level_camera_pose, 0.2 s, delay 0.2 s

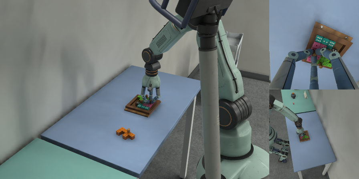R 83 759 1244, 0 100 2, -80 -1 60, 8, tips 0 -12 146, 11 6 146, -10 6 146. Base. Camera 1608, 0 49 87, 100 0 0
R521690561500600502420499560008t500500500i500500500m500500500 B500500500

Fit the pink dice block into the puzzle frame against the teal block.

R521690561500600502420499560015t500496500i504502500m496502500
